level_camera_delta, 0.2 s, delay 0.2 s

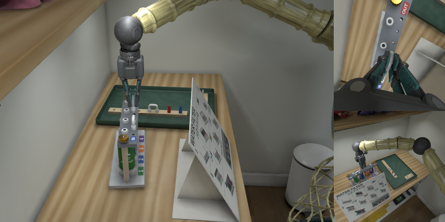R -114 523 1041, 1 100 0, 100 -1 5, 9. Base. Camera 1557, 0 48 88, 100 0 0

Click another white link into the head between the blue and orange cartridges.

R500512500500500500491 B500500500
